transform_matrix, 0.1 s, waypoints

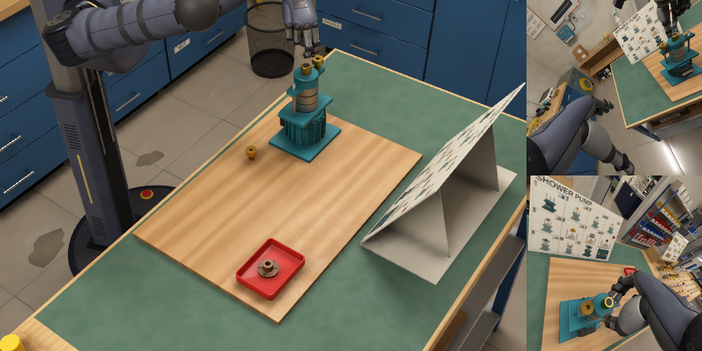R 558 -9 281, 0 0 -100, 52 -86 0, 30, tips 14 24 124, 24 70 125, 6 69 125, -10 41 59, -22 41 54. L 392 329 330, 0 0 -100, -99 17 0, 96, tips 15 12 123, 21 -106 124, 4 -106 125, -13 -107 122, -28 -104 102. Base. Camera 908 -1399 1261, -23 68 -70, 96 29 -3
right matrix: 0.855 0.518 0.005 0.558 0.518 -0.855 0.001 -0.009 0.005 0.001 -1.000 0.281; gripper: 0.030; thumb: 0.014 0.024 0.124; index: 0.024 0.070 0.125; middle: 0.006 0.069 0.125; ring: -0.010 0.041 0.059; little: -0.022 0.041 0.054
left matrix: -0.170 -0.985 -0.005 0.392 -0.985 0.170 0.000 0.329 0.000 0.005 -1.000 0.330; gripper: 0.096; thumb: 0.015 0.012 0.123; index: 0.021 -0.106 0.124; middle: 0.004 -0.106 0.125; ring: -0.013 -0.107 0.122; little: -0.028 -0.104 0.102
base: 0.000 0.000 0.000

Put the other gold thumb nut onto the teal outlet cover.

right matrix: 0.816 0.578 0.000 0.540 0.578 -0.816 0.002 -0.033 0.001 -0.001 -1.000 0.282; gripper: 0.031; thumb: 0.014 0.023 0.124; middle: 0.006 0.070 0.125; ring: -0.010 0.040 0.064; little: -0.022 0.040 0.056
left matrix: -0.170 -0.985 -0.004 0.392 -0.985 0.170 0.002 0.328 -0.001 0.004 -1.000 0.331
